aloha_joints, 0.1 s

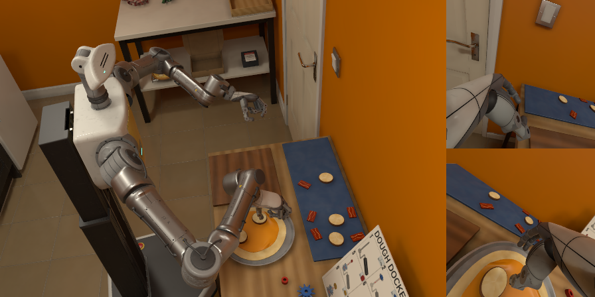R joints 35 68 -43 122 -142 80 -107, 531 -296 59, 0 0 -100, 97 -26 0, 63, tips 12 11 134, 26 90 136, 7 90 135, -11 43 72. L joints 34 64 -58 123 14 -37 120, 612 147 134, 16 -75 -64, -98 -21 0, 17, tips 16 -27 123, 18 -74 124, 7 -47 80, -11 -43 71. Torso joints 775. Base. Camera 295 -1196 1330, 8 71 -70, 97 -22 -12
[0.597, 1.109, -1.017, 2.149, 0.250, -0.638, 2.094, 0.17, 0.016, -0.027, 0.123, 0.018, -0.074, 0.124, 0.007, -0.047, 0.080, -0.011, -0.043, 0.071, 0.617, 1.194, -0.750, 2.138, -2.486, 1.388, -1.860, 0.60, 0.012, 0.011, 0.134, 0.026, 0.090, 0.136, 0.007, 0.090, 0.135, -0.011, 0.043, 0.072, 0.775, 0.000, 0.000, 0.000]

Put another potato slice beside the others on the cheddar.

[0.596, 1.108, -1.017, 2.148, 0.248, -0.637, 2.094, 0.16, 0.016, -0.027, 0.123, 0.017, -0.074, 0.124, 0.006, -0.047, 0.080, -0.011, -0.043, 0.071, 0.636, 1.219, -0.730, 1.917, -2.383, 1.194, -2.084, 0.61, 0.012, 0.011, 0.134, 0.026, 0.090, 0.136, 0.007, 0.090, 0.135, -0.011, 0.044, 0.071, 0.776, 0.000, 0.000, 0.000]
